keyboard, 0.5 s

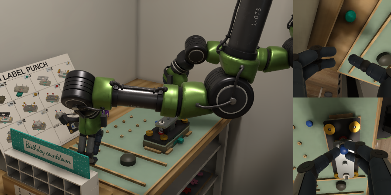R 107 515 1193, 0 100 -2, 85 -1 -52, 7, tips 0 -12 145, 12 13 146, -12 12 146. L -136 522 853, 1 100 0, 19 0 98, 20, tips 0 19 129, 12 -18 131, -12 -18 131. Base. Camera 630, 1 37 93, 100 -2 0

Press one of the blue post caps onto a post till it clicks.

R> s1 z6 thumb 0 -9 2 index 0 8 2 middle 0 8 2
